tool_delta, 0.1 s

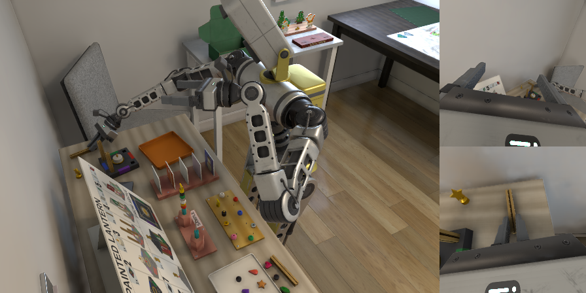R -568 986 1195, -67 57 -47, -58 0 82, 14. L -126 490 817, -98 7 21, 22 19 96, 110. Base. Camera 1003, -1 64 77, 100 1 0

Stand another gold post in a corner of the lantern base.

R509499493500499502486 B500500500
